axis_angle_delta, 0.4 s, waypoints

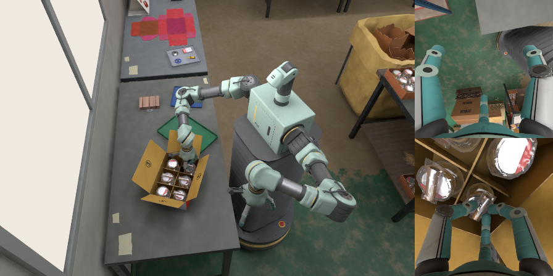R 442 -159 905, 0 0 -100, -65 -76 0, 18, tips 0 -22 146, 10 11 143, -10 11 143. L 383 344 1240, 0 0 -100, 0 -100 0, 142, tips 0 82 147, 71 -41 147, -71 -41 147. Base. Camera 773 745 2345, -28 -56 -78, -89 45 -1

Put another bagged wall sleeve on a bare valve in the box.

right position: 0.0 -0.1 -0.2; rotation: -0.60 0.80 -0.06 0.3; gripper: 4.6; thumb: 0.0 -0.8 0.1; index: 1.7 0.4 0.3; middle: -1.7 0.4 0.3
left position: 0.0 0.0 0.0
base: 0.0 0.0 0.0
